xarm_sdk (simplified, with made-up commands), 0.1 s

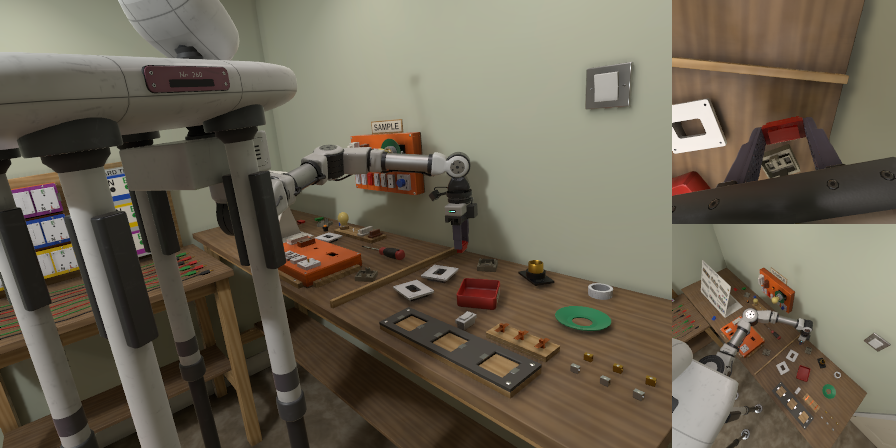R 722 -335 60, 0 0 -100, 100 -6 0, 45. Base. Camera -395 -673 465, 80 54 -26, 53 -84 -13
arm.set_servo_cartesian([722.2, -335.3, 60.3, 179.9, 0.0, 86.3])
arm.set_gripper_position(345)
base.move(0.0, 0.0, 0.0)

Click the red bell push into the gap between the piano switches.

arm.set_servo_cartesian([698.3, -296.5, 104.0, 180.0, 0.0, 86.1])
arm.set_gripper_position(252)
base.move(-0.1, 0.1, 0.0)
